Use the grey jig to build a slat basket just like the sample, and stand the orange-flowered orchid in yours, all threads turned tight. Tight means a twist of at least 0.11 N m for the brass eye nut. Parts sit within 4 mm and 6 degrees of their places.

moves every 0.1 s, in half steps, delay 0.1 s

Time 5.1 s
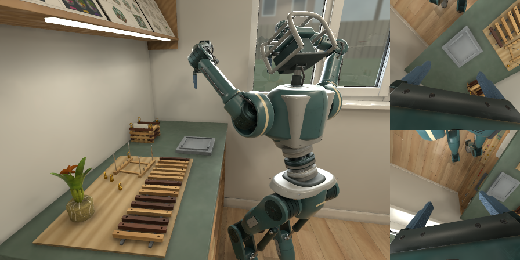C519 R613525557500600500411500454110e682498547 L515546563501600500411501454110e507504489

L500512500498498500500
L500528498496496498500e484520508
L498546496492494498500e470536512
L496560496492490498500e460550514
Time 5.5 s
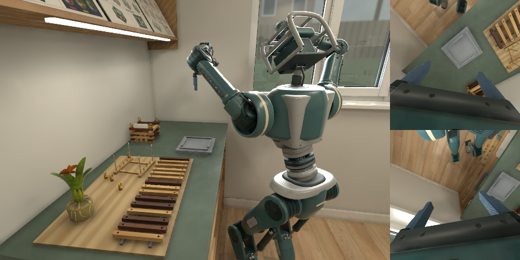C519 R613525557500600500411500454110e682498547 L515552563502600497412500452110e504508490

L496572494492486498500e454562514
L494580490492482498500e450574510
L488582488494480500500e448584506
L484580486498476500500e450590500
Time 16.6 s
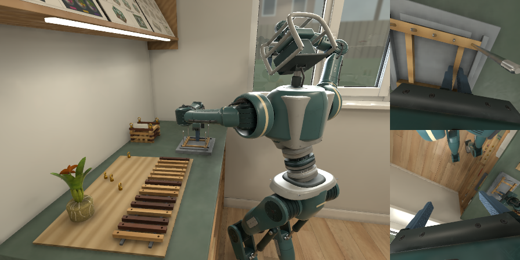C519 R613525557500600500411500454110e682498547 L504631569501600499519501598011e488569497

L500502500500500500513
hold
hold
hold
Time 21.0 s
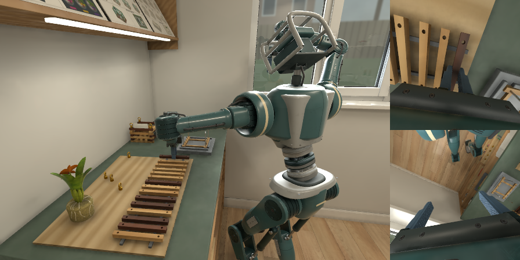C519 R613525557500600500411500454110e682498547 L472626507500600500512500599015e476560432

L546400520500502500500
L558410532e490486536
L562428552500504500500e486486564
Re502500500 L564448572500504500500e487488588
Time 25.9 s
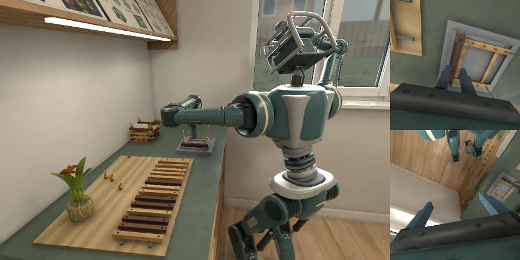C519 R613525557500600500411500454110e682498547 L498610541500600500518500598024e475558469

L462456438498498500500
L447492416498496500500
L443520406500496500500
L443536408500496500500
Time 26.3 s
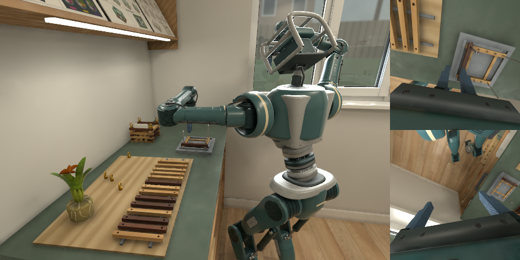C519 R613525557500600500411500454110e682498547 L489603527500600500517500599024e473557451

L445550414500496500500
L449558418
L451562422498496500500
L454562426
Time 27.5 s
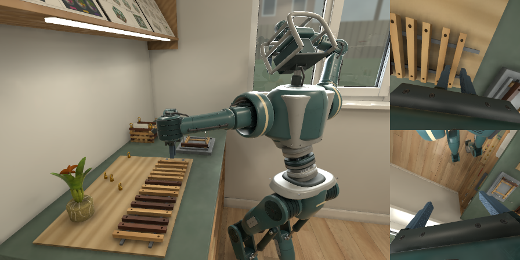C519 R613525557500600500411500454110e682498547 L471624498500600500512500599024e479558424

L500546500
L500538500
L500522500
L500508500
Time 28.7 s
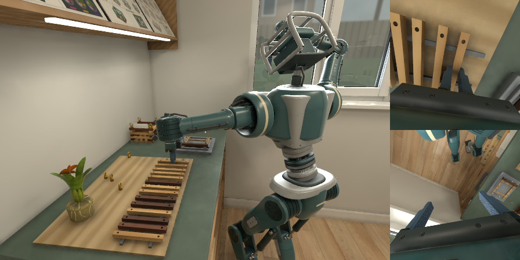C519 R613525557500600500411500454110e682498547 L471631498500600500513500599015e479559425

L504432510
L512412520
L520406536500502500500
L528412550
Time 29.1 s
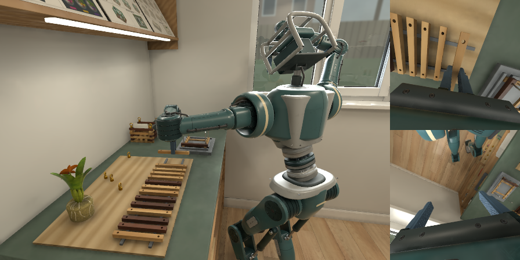C519 R613525557500600500411500454110e682498547 L473614502500600500513500599015e478558427

L536426566500502500500e478492570
L543440576500502500500e479488584
L549460584500504500500e483492594
L551478590e487498600
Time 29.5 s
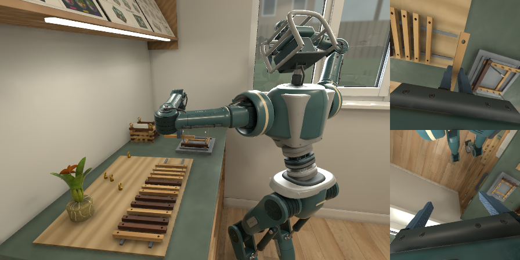C519 R613525557500600500411500454110e682497547 L482601517500600500515500599015e474556443

L553490594500502500500e495500602
L553498594500504500500e501498604
L553502594e509498602
L551504592502502500500e517500600
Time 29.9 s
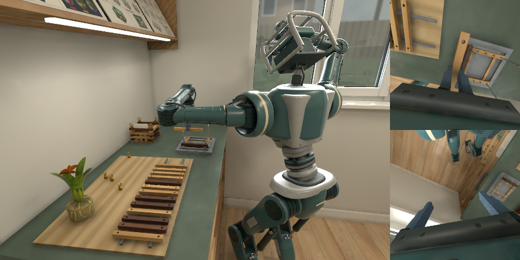C519 R613525557500600500411500454110e682497547 L493600537500600499518501598015e474556465

L543522578502502500500e519506582
L532548560
L518576532
L506592510
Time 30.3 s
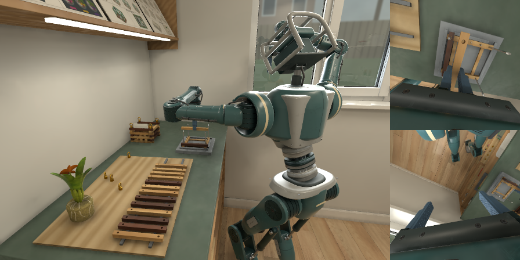C519 R613525557500600500411500454110e682498547 L500609550500600499518501598015e478559478

L500582500
L498558498
L500528498500502500500
hold
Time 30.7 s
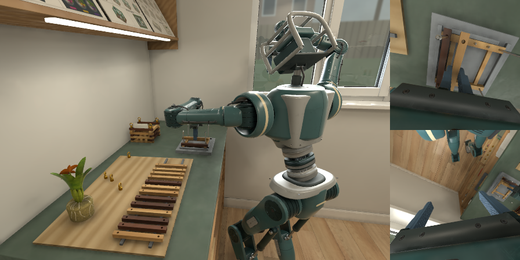C519 R613525557500600500411500454110e682498547 L500622549500600500519500598015e478565478

L500500500
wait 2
L500504500
L500506500500498500500
L500510500
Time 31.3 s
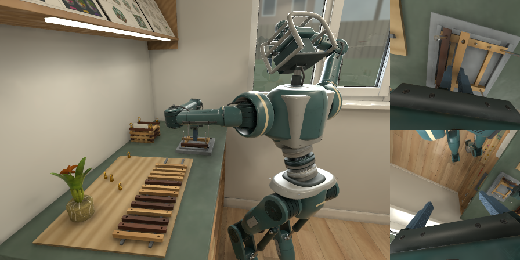C519 R613525557500600500411500454110e682498547 L500623549500600500519500598015e478565478

L500510500
L500512500
L500514500
L500516500
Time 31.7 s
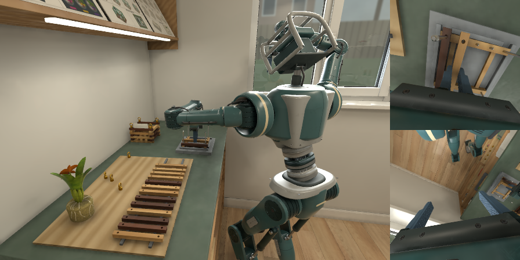C519 R613525557500600500411500454110e682498547 L500625549500600500518500598015e478566478

L500514500
L500510500
hold
hold
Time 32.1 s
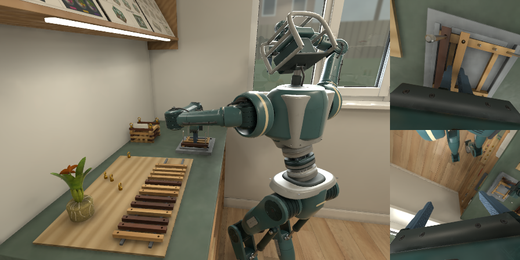C519 R613525557500600500411500454110e682498547 L500627549500600500518500598015e478567478

L498500500500500500510
L498500500500500500509
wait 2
L500496500
L500480500
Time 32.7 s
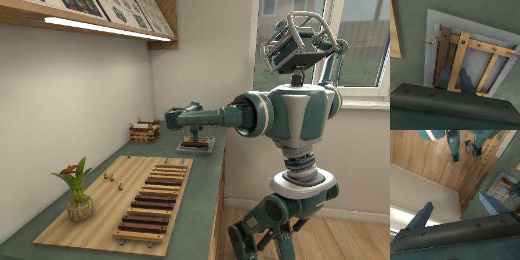C519 R613525557500600500411500454110e682498547 L500627549500600500518500598024e478567478

L500460500
L502432500
L500412498
L496402492
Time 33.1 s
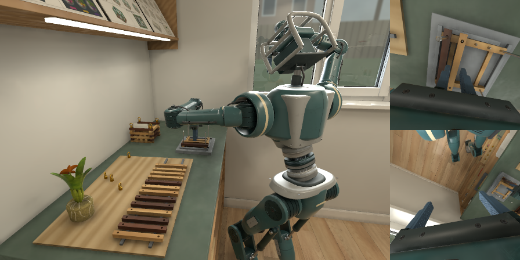C519 R613525557500600500411500454110e682498547 L500617549500600500518500598024e478562478

L490410480
L476442450e484472452
L461480420500498500500
L453502406500496500500
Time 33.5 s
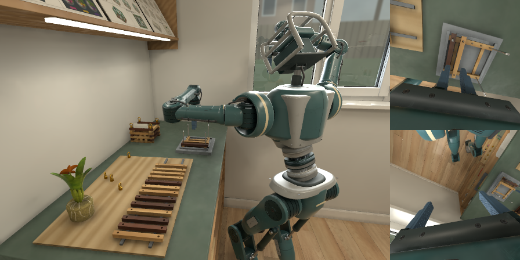C519 R614525557500600500411500454110e682498547 L497601542500600500518500598024e475556468

L453510406
L453516408
L453524410498498500500
L455536410
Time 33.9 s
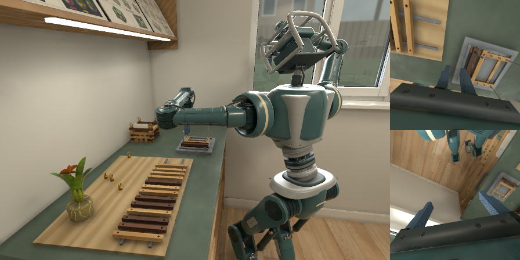C519 R613525557500600500411500454110e682498547 L487604523500600500517500599024e474557446

L457544414500498498500
L459548416500498498500
L459548418500498500500
L459550418
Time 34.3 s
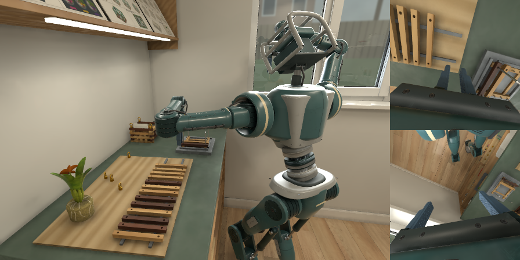C519 R613525557500600500411500454110e682498547 L478613504500600500515500599024e478557427

L461548422498498500500
L470538438
L478526458500498500500
L488512478
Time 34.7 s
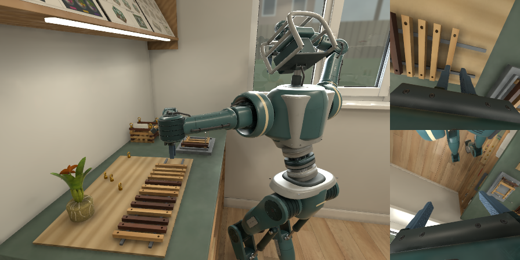C519 R613525557500600500411500454110e682498547 L471622490500600500514500599024e483556416

hold
hold
hold
L500520502
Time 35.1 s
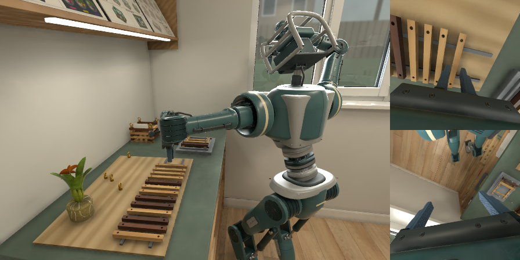C519 R613525557500600500411500454110e682498547 L470623488500600500513500599024e483555415

L502538502
L502546502500498500500
L500540500
L500524500
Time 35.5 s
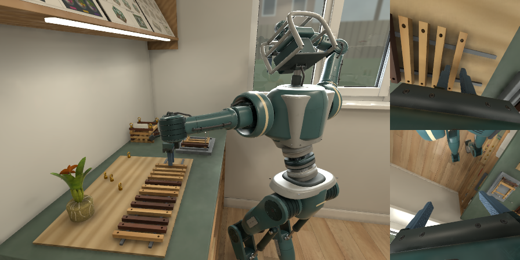C519 R613525557500600500411500454110e682498547 L470630488500600500513500599024e482556417

L500508500
hold
L500500500500500500476
hold
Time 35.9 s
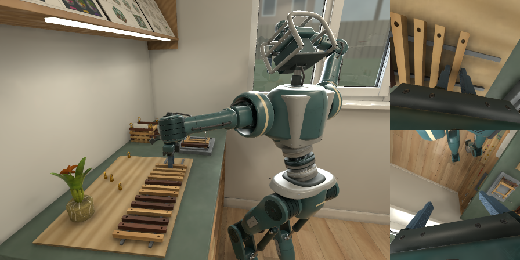C519 R613525557500600500411500454110e682498547 L470632488500600500512500599023e482556417

hold
hold
L500496500
L500480500
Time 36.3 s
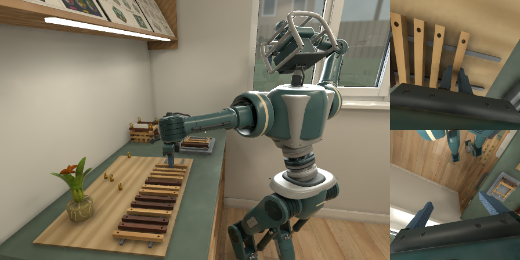C519 R613525557500600500411500454110e682498547 L470632488500600500512500599015e482556417

L500458504
L506432516
L516414532
L526412552500502500500
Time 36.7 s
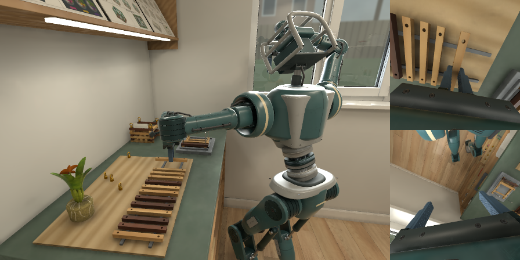C519 R613525557500600500411500454110e682498547 L471619492500600500512500599015e482556418

L530422568
L535434578498502500500
Re500500500 L539442584498502500500e471500590
L543454590500502500500e477496596
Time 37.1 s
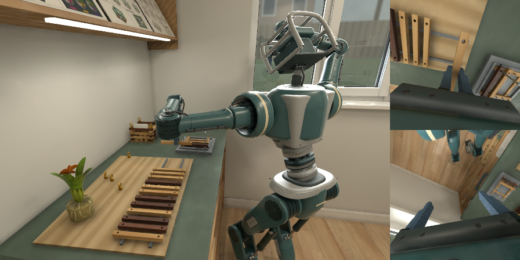C519 R613525557500600500411500454110e682498547 L479604507500600499514501599015e476557433

L543466596502502500500e481496602
L547484598e489498606
L547494600500502500500e495498608
L547500602500504500500e505500610
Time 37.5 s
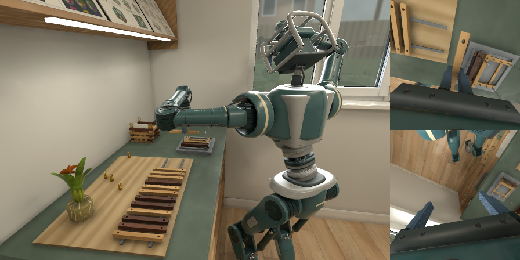C519 R613525557500600500411500454110e682498547 L488600528500600499515501599015e473556455

L547502602e513502608
L545500600502502500500e519500602
L545504596502502502500e527498600
L539522584e529506584
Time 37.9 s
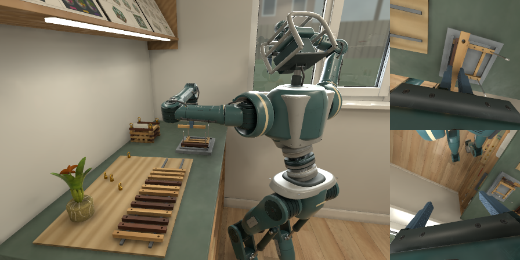C519 R613525557500600500411500454110e682498547 L497600549500600499517501598015e477556478

L530544566502502500500e524512562
L516574538e514530530
L504592514e506538510
L498584500
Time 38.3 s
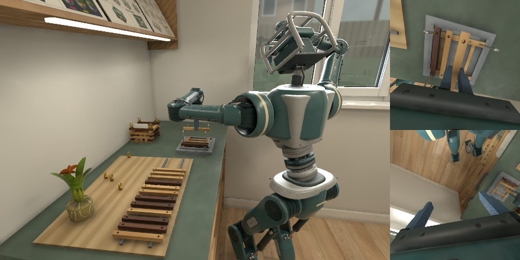C519 R613525557500600500411500454110e682498547 L502614558500600500518500598015e481562486

L498560498
L500530498
L500510498
hold
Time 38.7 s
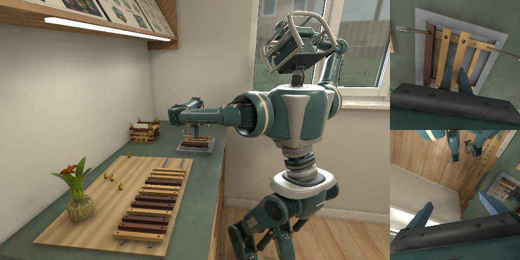C519 R613525557500600500411500454110e682498547 L502622558500600500518500598015e481565485

hold
L500502500
L502506498500502500500
L502510498
L500512500
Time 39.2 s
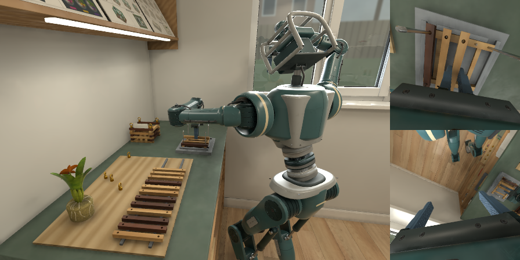C519 R613525557500600500411500454110e682498547 L502623557500600500519500598015e481565485

L500512500
L500514500
L500514500
L500514500
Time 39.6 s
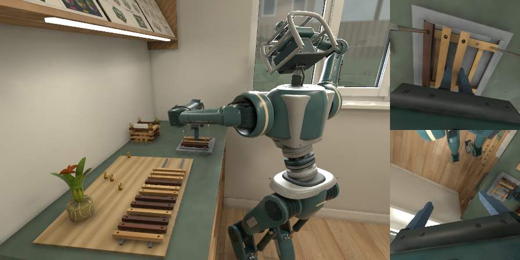C519 R613525557500600500411500454110e682498547 L502626557500600500519500598015e481567485

L500510500
hold
hold
L500500500500500500510
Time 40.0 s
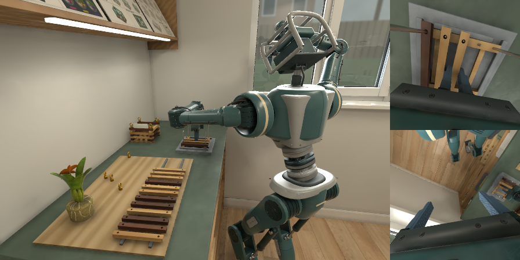C519 R613525557500600500411500454110e682498547 L502627557500600500519500598015e481567485

L500500500500500500509
hold
hold
L500496500
L500480500
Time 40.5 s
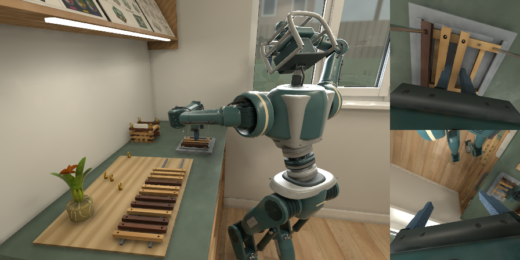C519 R613525557500600500411500454110e682498547 L502627557500600500519500598024e481567485

L500456500
L500426500
L500406498
L494402486
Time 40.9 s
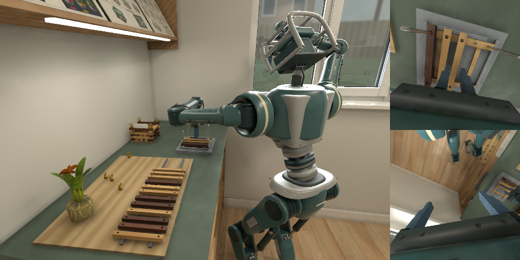C519 R613525557500600500411500454110e682498547 L502616557500600500519500598024e480562485

L488414468
L474448438498498500500
L461482412
L457500400500498500500
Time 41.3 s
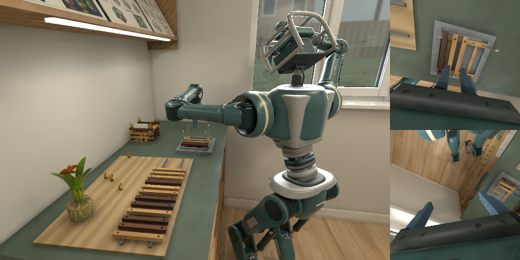C519 R613525557500600500411500454110e682498547 L498601548500600500518500598024e476557474

L457504398500498500500
L457508398
L457516398498496500500
L459524400
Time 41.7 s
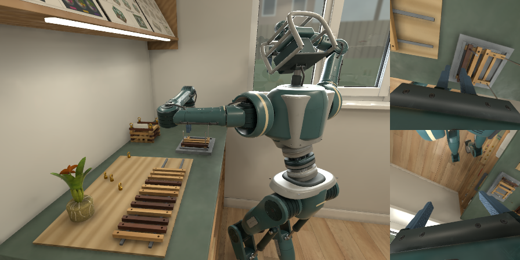C519 R613525557500600500411500454110e682498547 L489602527500600500517500599024e473558451

L459532402
L459538404500498498500
L461542406
L461544406500498500500
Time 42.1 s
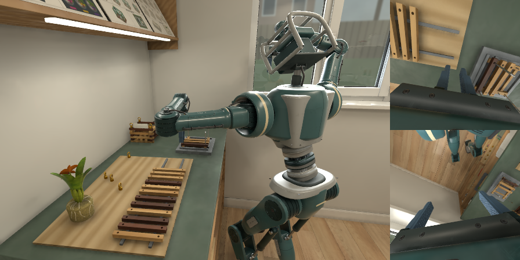C519 R613525557500600500411500454110e682498547 L480609506500600500515500599024e477557428

L461544408498498500500
L461542408498498500500
L463540412
L470534428500498500500e532492448
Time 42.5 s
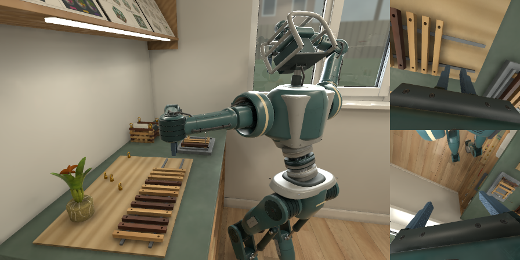C519 R613525557500600500411500454110e682498547 L472618487500600500514500599024e485554411

L478524450
L488512476
hold
L500500500
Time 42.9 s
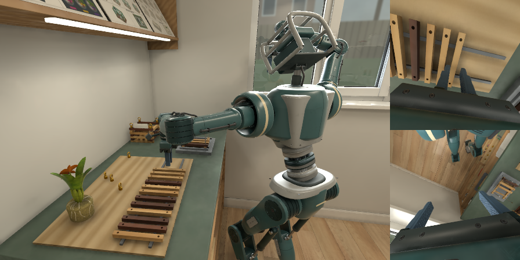C519 R613525557500600500411500454110e682498547 L468623478500600500513500599024e489554407

hold
L500502500
L500518500
L500536500
L500544500
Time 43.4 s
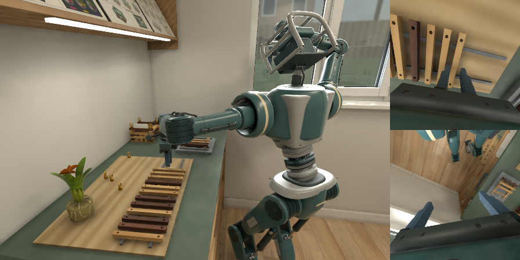C519 R613525557500600500411500454110e682498547 L468625478500600500513500599024e488554407

L500540500
L500524500
hold
hold
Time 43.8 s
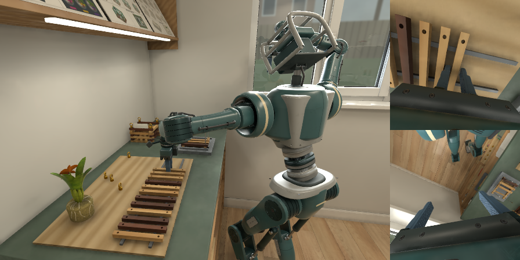C519 R613525557500600500411500454110e682498547 L468632478500600500513500599024e487554409

L500500500500500500476
hold
hold
hold
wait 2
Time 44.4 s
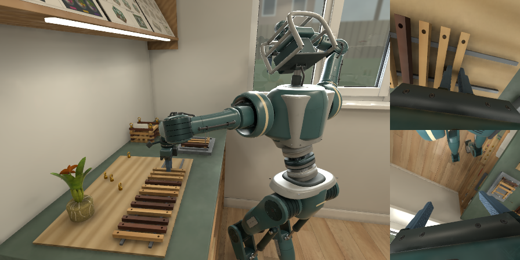C519 R613525557500600500411500454110e682498547 L468632478500600500513500599015e487554409

L500496500
L500478500
L502456504
L510432522
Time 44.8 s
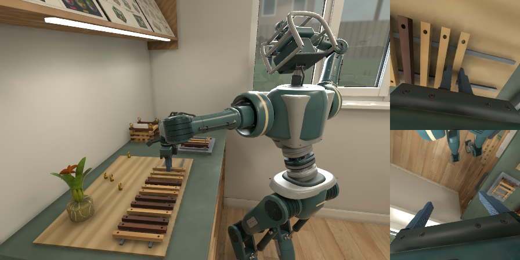C519 R613525557500600500411500454110e682498547 L469627478500600500513500599015e488553408

L518418544
L526422568
L533434582500502500500
L535440590
